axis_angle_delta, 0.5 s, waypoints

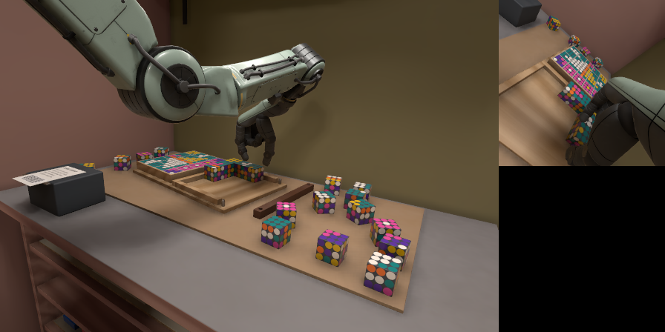R 672 -207 98, 10 -4 -99, 40 92 0, 30, tips 19 22 149, 20 90 150, 8 52 89, -13 49 80. Base. Camera -70 -377 296, 93 23 -28, 25 -97 4

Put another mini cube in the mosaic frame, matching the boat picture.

position: -1.6 -16.9 0.1; rotation: -0.34 -0.84 0.43 9.0; gripper: 3.0; thumb: 0.0 0.0 0.0; index: 0.0 0.0 0.0; middle: 0.0 0.0 0.0; ring: 0.0 0.0 -0.1
base: 0.0 0.0 0.0
